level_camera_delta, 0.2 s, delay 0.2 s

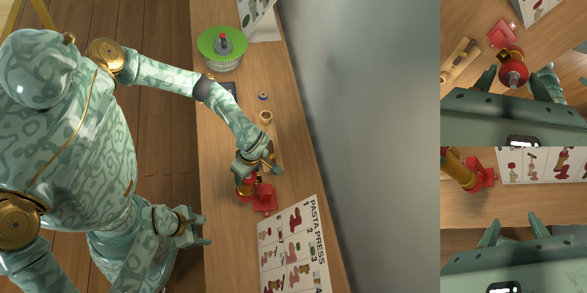R -54 1022 321, 55 82 13, 24 0 -97, 60. L 82 981 488, 0 100 0, -74 0 -67, 69. Camera 1198, -1 85 52, 100 1 0

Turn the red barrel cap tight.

R500500500 L500499500500401500500
